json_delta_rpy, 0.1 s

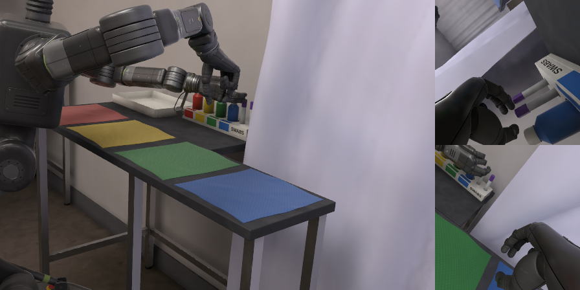R 470 -209 187, 0 1 -100, 91 42 0, 31, tips 14 24 124, 23 70 125, 7 70 125, -10 40 66, -21 39 59. L 666 92 132, 100 -1 -10, 1 100 -1, 23, tips 15 -28 124, 24 -66 125, 6 -66 126, -10 -40 66, -22 -39 60. Base. Camera 15 -1428 445, 34 90 -28, 94 -34 7

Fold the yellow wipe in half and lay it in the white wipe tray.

{"left": {"position": {"x": -9.6, "y": 1.7, "z": 3.5}, "rotation": {"roll": -1.7, "pitch": 1.9, "yaw": 2.0}}}
